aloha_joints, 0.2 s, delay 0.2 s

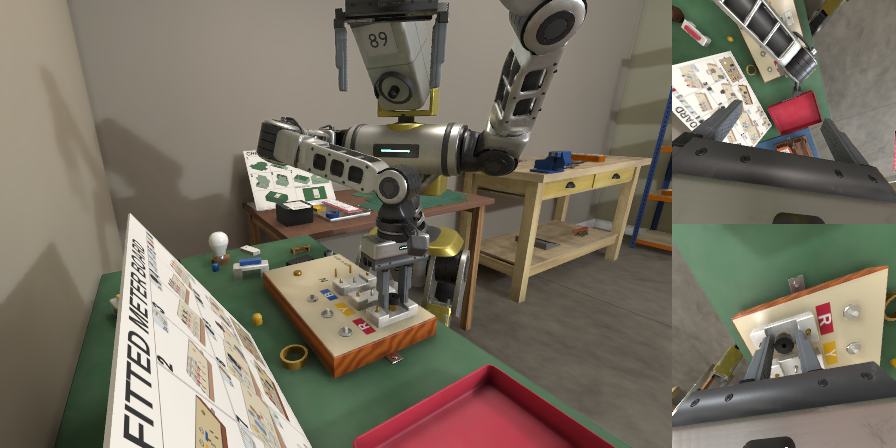R joints 97 -6 -104 81 -81 77 30, 386 107 877, 0 0 -100, 82 -58 0, 31. L joints 140 15 -112 59 -45 109 -113, 449 111 1237, 0 1 -100, -42 91 1, 110. Torso joints 364. Base. Camera 895 288 1183, -82 -48 -29, -50 86 -2
[2.450, 0.255, -1.962, 1.031, -0.784, 1.911, -1.967, 1.00, 1.689, -0.106, -1.807, 1.411, -1.412, 1.349, 0.528, 0.29, 0.364, 0.000, 0.000, 0.000]

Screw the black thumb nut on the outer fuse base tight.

[2.451, 0.256, -1.962, 1.031, -0.784, 1.911, -1.967, 1.00, 1.657, -0.095, -1.771, 1.415, -1.450, 1.377, -0.325, 0.29, 0.364, 0.000, 0.000, 0.000]
